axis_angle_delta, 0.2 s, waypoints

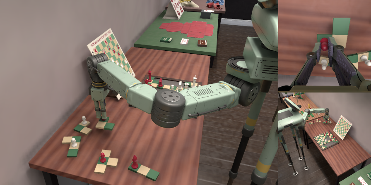R 778 59 84, 0 0 -100, -1 100 0, 16. Base. Camera 432 868 731, 18 -83 -53, -98 -22 1

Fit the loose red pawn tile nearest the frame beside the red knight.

position: 0.0 0.0 0.9; rotation: 0.01 0.99 0.10 0.1; gripper: 0.0
